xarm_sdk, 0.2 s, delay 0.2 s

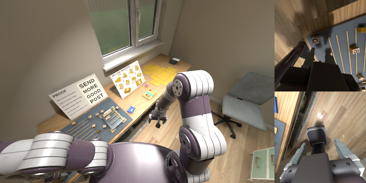R 328 -116 179, 0 0 -100, 0 -100 0, 94. L 1 474 75, 1 -1 -100, 94 34 1, 38. Base. Camera 18 8 856, 67 5 -74, 8 -100 0
right.set_servo_cartesian([328.3, -116.3, 179.3, 180.0, 0.1, 0.0])
right.set_gripper_position(850)
left.set_servo_cartesian([1.5, 473.7, 75.3, 179.4, 0.8, 109.6])
left.set_gripper_position(342)
base.move(0.0, 0.0, 0.0)

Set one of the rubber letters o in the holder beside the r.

right.set_servo_cartesian([328.3, -116.6, 179.4, 180.0, 0.1, 0.0])
left.set_servo_cartesian([-27.7, 485.6, 70.5, 179.9, 0.3, 119.7])
base.move(-0.1, 0.0, 0.0)
